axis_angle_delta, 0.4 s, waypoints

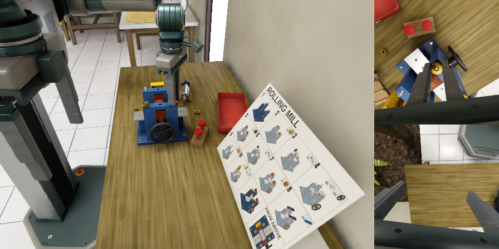R 368 -477 1139, 0 0 -100, 0 100 0, 128. L 536 -89 982, 0 0 -100, -34 -94 0, 22. Base. Camera 593 -789 1424, -1 79 -62, 100 2 0

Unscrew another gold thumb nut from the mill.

right position: 0.0 0.0 0.0; rotation: -0.62 -0.77 0.15 0.1
left position: 0.0 0.0 0.0; rotation: 0.00 0.00 1.00 61.0; gripper: 1.6
base: 0.0 0.0 0.0
